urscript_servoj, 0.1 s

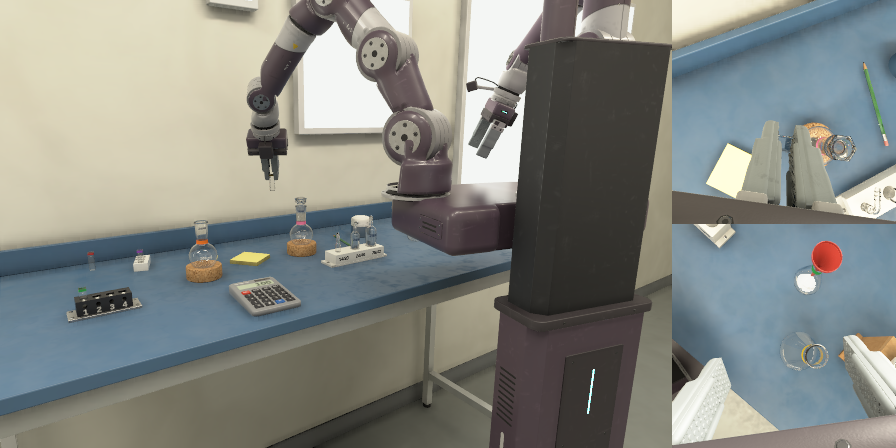R joints 3 -16 4 143 30 35 86, 316 -139 283, 32 27 -91, 90 -40 20, 94. L joints 37 24 6 107 50 35 83, 477 379 218, 49 -18 -85, -34 -94 0, 12. Torso joints 749. Base. Camera -691 616 348, 92 -33 -22, -34 -94 0
servoj([0.0567, -0.2758, 0.0614, 2.4985, 0.5267, 0.6033, 1.4929]) # right
rq_move(0) # right
servoj([0.6413, 0.4211, 0.1083, 1.8726, 0.8714, 0.6023, 1.4571]) # left
rq_move(223) # left
set_torso([0.749])
set_base([0.000, 0.000, 0.0000])

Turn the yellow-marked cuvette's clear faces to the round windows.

servoj([0.0553, -0.2763, 0.0611, 2.4990, 0.5248, 0.6018, 1.4957]) # right
servoj([0.7682, 0.4090, 0.1166, 1.8838, 0.8602, 0.6136, 1.4360]) # left
rq_move(234) # left
set_base([0.000, 0.000, -0.0001])
